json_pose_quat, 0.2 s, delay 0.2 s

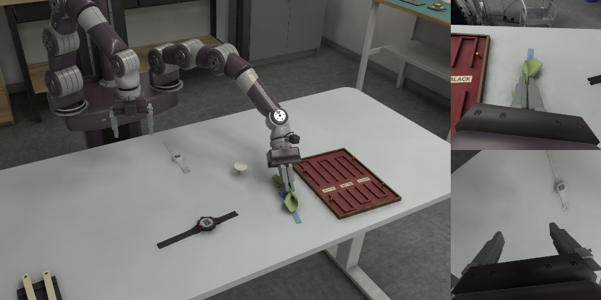R 410 -69 167, 0 0 -100, 34 94 0, 94. L 741 290 31, 70 -25 -67, -33 -94 0, 6. Base. Camera 1540 -401 869, -72 42 -56, 50 87 1
{"right": {"position": [0.410, -0.069, 0.167], "rotation": [0.001, -0.172, -0.985, 0.001], "gripper": 0.094}, "left": {"position": [0.741, 0.290, 0.031], "rotation": [0.068, 0.901, -0.152, 0.401], "gripper": 0.006}, "base": [0.000, 0.000, 0.000]}

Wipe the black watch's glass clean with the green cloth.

{"left": {"position": [0.723, 0.292, 0.029], "rotation": [0.068, 0.901, -0.153, 0.400], "gripper": 0.007}}
